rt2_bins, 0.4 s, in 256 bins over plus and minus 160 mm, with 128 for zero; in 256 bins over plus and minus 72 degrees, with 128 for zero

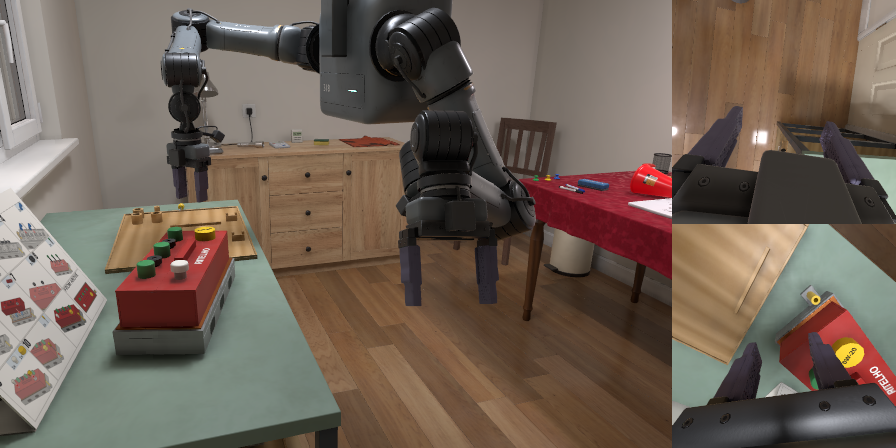R 408 -158 202, 0 0 -100, -57 82 -1, 56. L 220 596 228, 16 41 -90, 98 -19 9, 94. Base. Camera 607 1064 511, -41 -86 -31, -90 43 1

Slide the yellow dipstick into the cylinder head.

0 128 128 128 128 128 128 102 128 128 128 128 128 128 0 136 36 122
